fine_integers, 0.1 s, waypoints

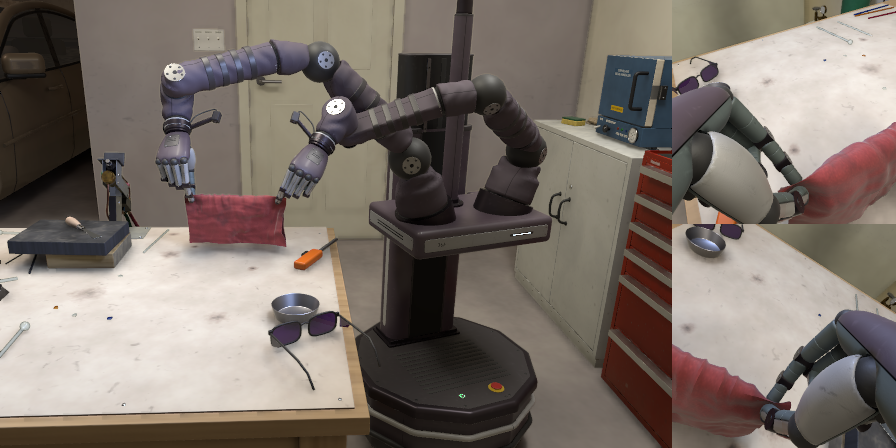R 86 -789 895, 4 12 -99, 93 -37 0, 0, tips 17 32 140, 17 47 141, 7 38 65, -9 37 57, -23 35 52. L 161 -595 891, -24 -44 -86, -87 49 0, 0, tips 15 -26 140, 16 -41 140, 7 -37 68, -9 -35 60, -22 -35 54. Camera 1421 -958 1276, -88 35 -32, 37 93 2
8598,-78899,89506,-25301,-17251,-1601,0,1657,3175,14011,1697,4663,14090,697,3784,6543,-884,3651,5730,-2260,3503,5211,16090,-59462,89142,13469,-22945,3714,0,1528,-2635,13979,1586,-4145,14037,708,-3680,6846,-887,-3535,5956,-2240,-3463,5387

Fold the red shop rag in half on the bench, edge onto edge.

13264,-80734,87506,-25184,-17349,-1467,51,1644,4719,13581,1767,3258,13452,696,3720,6572,-881,3589,5769,-2258,3456,5257,20752,-61295,87142,13471,-22941,3714,82,1540,-3325,13849,1680,-3596,13796,704,-3680,6860,-889,-3581,5904,-2289,-3475,5331
